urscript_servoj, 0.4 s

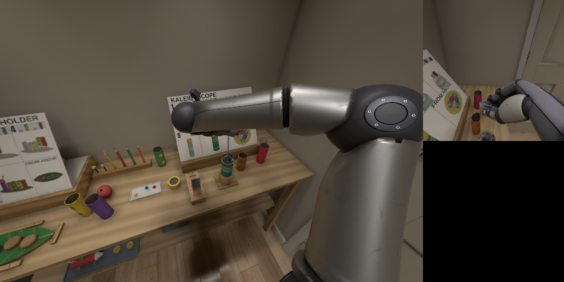R joints 151 27 44 107 92 104 -1, 494 -212 302, 62 -30 -72, -40 -91 3, 0, tips 12 34 105, 20 44 105, 5 46 105, -9 36 47. Torso joints 675. Base. Head -19 39. Camera 132 -29 579, 73 -25 -64, -32 -95 0
servoj([2.6325, 0.4763, 0.7672, 1.8661, 1.6009, 1.8233, -0.0190])
rq_move(255)
set_thumb([0.012, 0.034, 0.105])
set_index([0.020, 0.044, 0.105])
set_middle([0.005, 0.046, 0.105])
set_ring([-0.009, 0.036, 0.047])
set_torso([0.675])
set_base([0.000, 0.000, 0.0000])
set_head([-0.3274, 0.6873])

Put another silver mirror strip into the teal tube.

servoj([2.6506, 0.3962, 0.6707, 1.7907, 1.7122, 1.8411, 0.0418])
set_thumb([0.015, 0.046, 0.101])
set_index([0.018, 0.038, 0.103])
set_middle([0.005, 0.041, 0.103])
set_ring([-0.009, 0.037, 0.047])
set_base([0.000, 0.000, 0.0003])
